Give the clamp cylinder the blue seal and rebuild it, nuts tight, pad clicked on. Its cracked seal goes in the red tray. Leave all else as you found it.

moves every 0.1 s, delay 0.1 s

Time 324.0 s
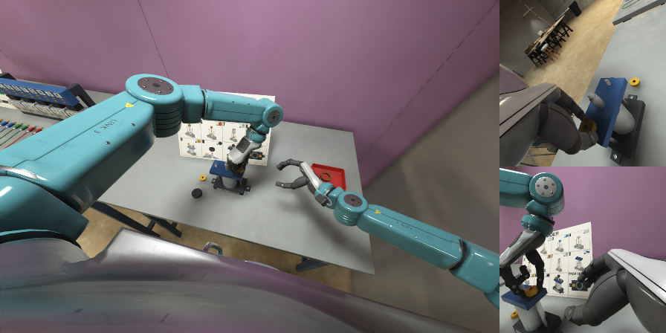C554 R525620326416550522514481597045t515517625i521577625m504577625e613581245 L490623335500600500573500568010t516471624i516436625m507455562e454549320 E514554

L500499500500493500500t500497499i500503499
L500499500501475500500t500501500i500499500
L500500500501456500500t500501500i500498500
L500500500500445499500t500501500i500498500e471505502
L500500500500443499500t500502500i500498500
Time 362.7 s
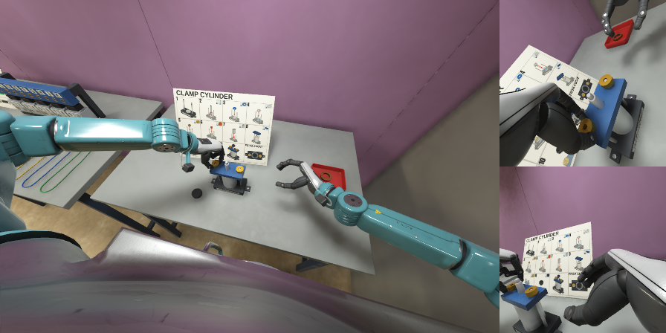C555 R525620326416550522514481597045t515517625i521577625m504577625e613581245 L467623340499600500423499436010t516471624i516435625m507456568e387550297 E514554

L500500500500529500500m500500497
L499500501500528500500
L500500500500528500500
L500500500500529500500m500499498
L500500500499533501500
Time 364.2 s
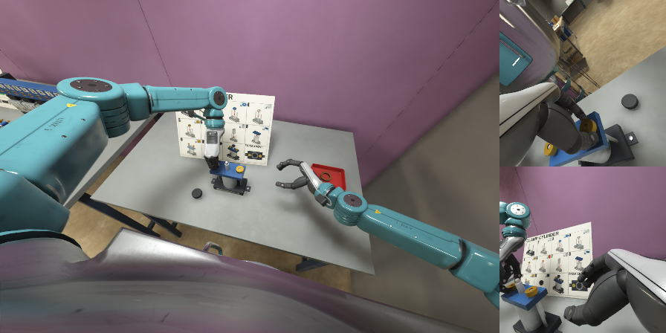C554 R525620326416550522514481597045t515517625i521577625m504577625e613581245 L467623340501600500509500600011t517471624i516436625m507455563e425550319 E514554

L500499500501555501500
L500499500501547501500
L501499500500527501500
hold
hold
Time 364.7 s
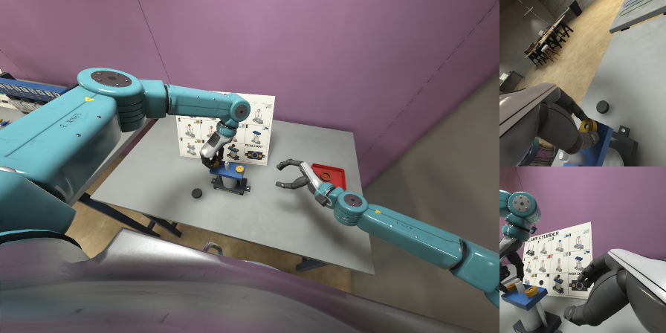C554 R525620326416550522514481597045t515517625i521577625m504577625e613581245 L467623340500600499573501568011t518471624i516436625m507455563e435547321 E514554

hold
L500499500501498500500t498488497i501512497
L500499500501493500500t499496499i500505499
L500500500501475500500t500501500i500499500e495501499
L501500500501456500500t501501500
L500500500500445500500t501501500i501498500
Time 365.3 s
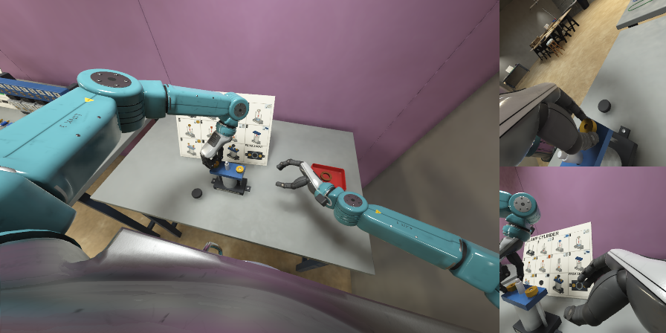C554 R525620326416550522514481597045t515517625i521577625m504577625e613581245 L467623340500600500561500579012t517472624i515435625m507455563e434548321 E514554

L499500500500443500500t501502500i500498500e471505495
L499500501500444500500t501502500i500498500
L499500500500444500500
L499500499500444499500t499502500i500499500m500501505e453498484
L499500500501444499500t498502500i499498500m500500506
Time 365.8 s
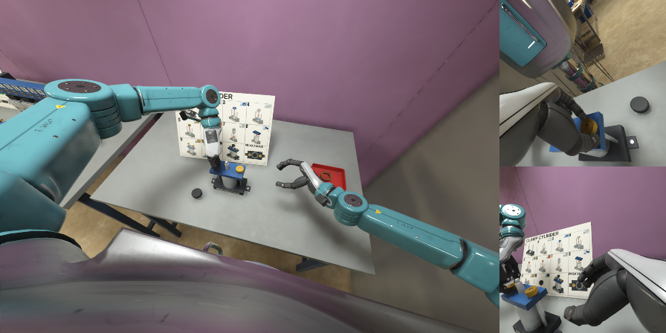C554 R525620326416550522514481597045t515517625i521577625m504577625e613581245 L467623340499600500465500594017t518475624i516432625m507455563e419550317 E514554

L500500500501444500500m500500506
L500501500500444500500m499500506e457494476
L500500499500448499500m499500502
L499500499501452499500t499500500m500500502e471484481
L500499500501459499500m500500502
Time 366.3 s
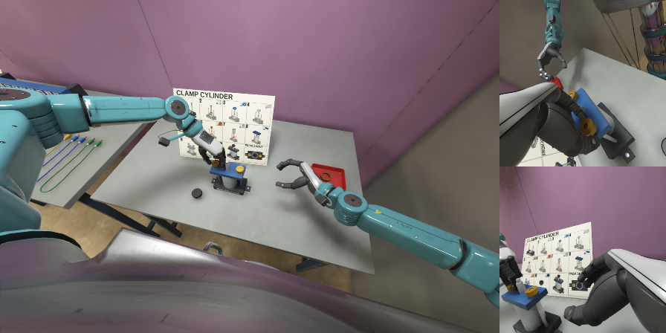C554 R525620326416550522514481597045t515517625i521577625m504577625e613581245 L467623340499600499402499521019t516477624i515430625m506456571e396547306 E514554

L501499500500466499500
L501500499500471499500m500500502
L500500498500473500500e494499494
L501500498500471500500m500500501e491512490
L500501499500468500500e491523488
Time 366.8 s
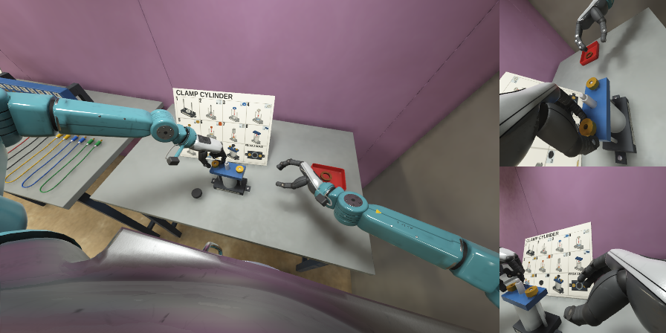C554 R525620326416550522514481597045t515517625i521577625m504577625e613581245 L467623340499600500408499460019t515477624i515429625m506456574e390541301 E514554

L500500501500465499500e494527489
L500500502501462500500e500527494
L500499502501454500500
L500499502501447500500
L501499501501443500500
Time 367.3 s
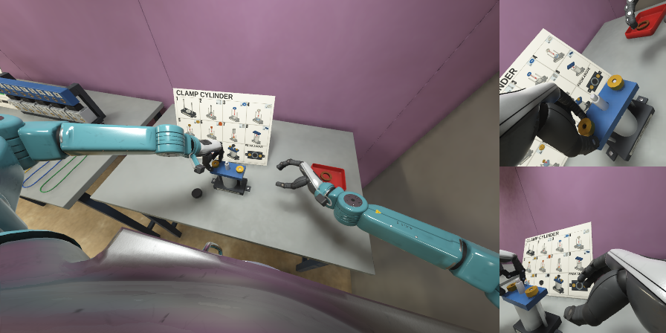C554 R525620326416550522514481597045t515517625i521577625m504577625e613581246 L467623340500600499454499411019t515477624i515429625m506456574e389554298 E514554

L501500500501450500500
L500500500500471501500
L500501500500490501500
hold
hold
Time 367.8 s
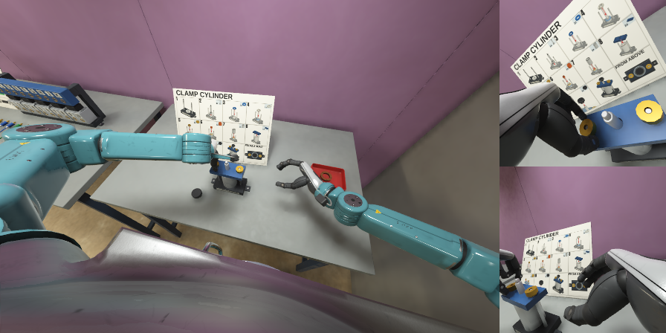C554 R525620326416550522514481597045t515517625i521577625m504577625e613581246 L467623340501600500519500402019t515477624i515429625m506456574e400563304 E514554

L500500500t500499500i500501500
L499500500500502501500t500495500i500505500
L499500500500504500500
L499501500500505500500t500496500i500505500
L500501500500509500500t500496500i500505500
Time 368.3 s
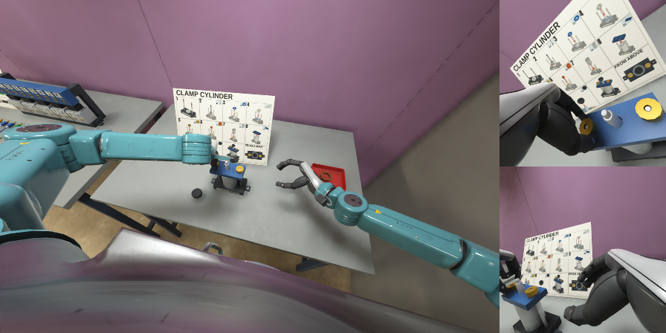C554 R525620326416550522514481597045t515517625i521577625m504577625e613581246 L467623340500600500516500401014t515474624i515433625m506456574e399563303 E514554

L500500500500517500500t500499500i500501500e488489495
L500500500499532500500t500494498i501506498m500500499
L500501499499546500500t500488496i502512496m500500497
L499501499500552500500t500485496i502516495
L499500499500552499500m500500497e483475491
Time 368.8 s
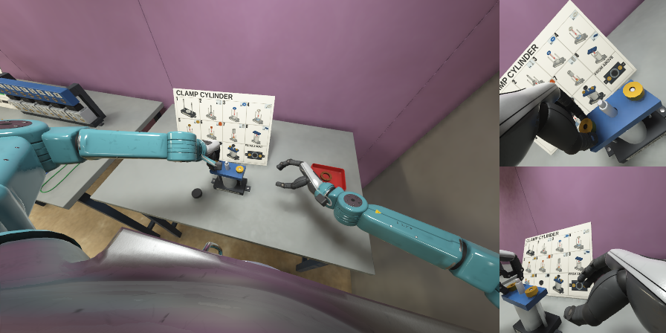C554 R525620326416550522514481597045t515517625i521577625m504577625e613581245 L467623340499600499471499404011t516471624i515435625m506456573e391557299 E514554

L500500499499544499500m500500497e493472501
L499500500499535499500m500500497
L499500500500531500500t501487496m500500497e504479508
L499500500500529500500
L499500501500529500500i503516495m500500497
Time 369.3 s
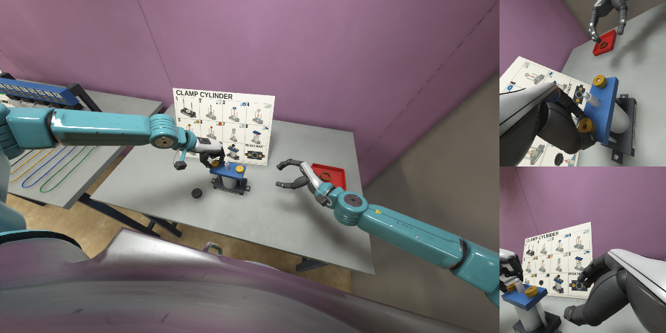C554 R525620326416550522514481597045t515517625i521577625m504577625e613581245 L467623340500600500413499450010t515470624i515434625m506456568e388545299 E514554

L500500500500529500500
L500500500500530500500m500500497
L500500500500536500500
L500499500500545500500
L500499500500552500500m500499498e532508522
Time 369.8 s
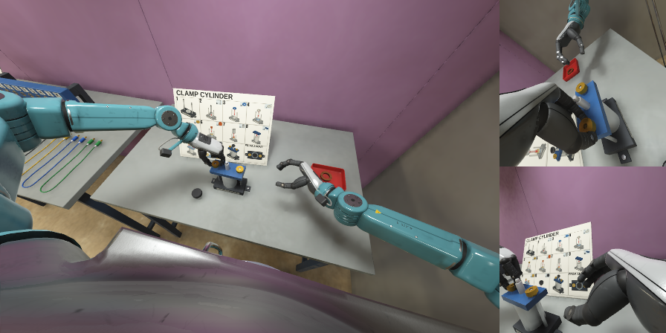C554 R525620326416550522514481597045t515517625i521577625m504577625e613581246 L467623341499600500400499503010t516470624i516434625m507456564e393546303 E514554

L500500500500555500500
L500499500500555500500
L500499499500555501500e546503521
L500499499500555501500
L500499500500555501500
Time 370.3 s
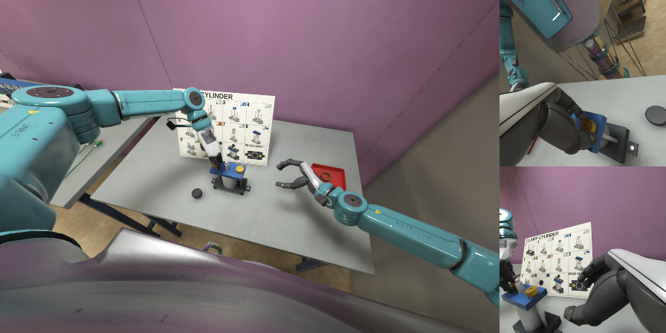C555 R525620326416550522514481597045t515517625i521577625m504577625e613581245 L467623340501600500446500584011t515471624i516435625m507455562e413550315 E514554

L500499500500555501500e539496510
L500499500501555501500
L500499500501555501500
L500499500501555501500e519490504
L500499500501543501500
